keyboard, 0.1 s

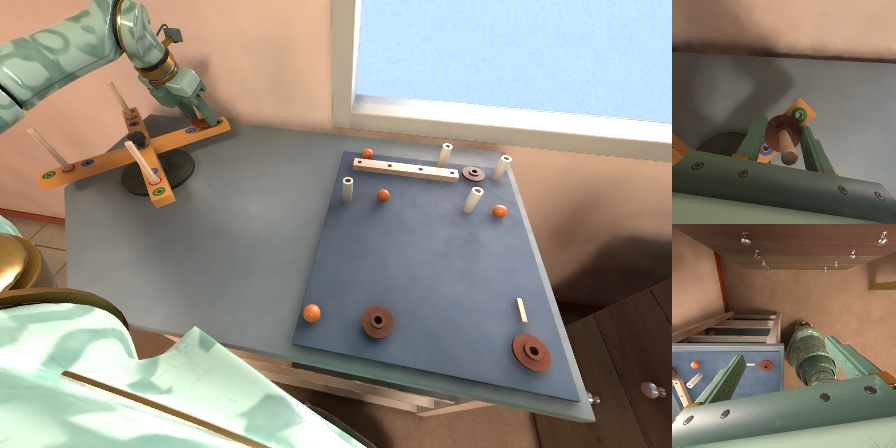R 455 176 -11, 0 100 0, 5 0 -100, 110. L -315 334 580, 13 94 32, 93 0 -37, 45. Base. Head 30 52. Camera 433, 0 79 62, 100 0 0

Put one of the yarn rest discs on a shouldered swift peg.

L> z16
